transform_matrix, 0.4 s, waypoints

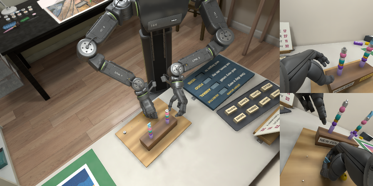R 519 -185 9, 5 26 -96, 100 -1 5, 3, tips 14 26 91, 15 48 93, 5 37 62, -8 34 56, -18 33 50. L 587 -109 103, 36 -56 -74, -87 -48 -5, 34, tips 12 -16 104, 20 -63 105, 5 -62 105, -8 -34 56, -18 -33 50. Base. Camera 1081 -286 906, -64 5 -77, 23 97 -13
right matrix: -0.005 0.999 0.049 0.519 0.965 -0.008 0.261 -0.185 0.261 0.048 -0.964 0.009; gripper: 0.003; thumb: 0.014 0.026 0.091; index: 0.015 0.048 0.093; middle: 0.005 0.037 0.062; ring: -0.008 0.034 0.056; little: -0.018 0.033 0.050
left matrix: 0.330 -0.873 0.358 0.587 -0.669 -0.484 -0.564 -0.109 0.666 -0.053 -0.744 0.103; gripper: 0.034; thumb: 0.012 -0.016 0.104; index: 0.020 -0.063 0.105; middle: 0.005 -0.062 0.105; ring: -0.008 -0.034 0.056; little: -0.018 -0.033 0.050
base: 0.000 0.000 0.000

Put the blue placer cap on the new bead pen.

right matrix: -0.013 0.999 0.045 0.520 0.965 0.000 0.262 -0.185 0.262 0.047 -0.964 0.019; gripper: 0.000; thumb: 0.016 0.034 0.088; index: 0.017 0.042 0.089; middle: 0.005 0.037 0.058; ring: -0.008 0.034 0.053; little: -0.018 0.033 0.047
left ring: -0.009 -0.034 0.056
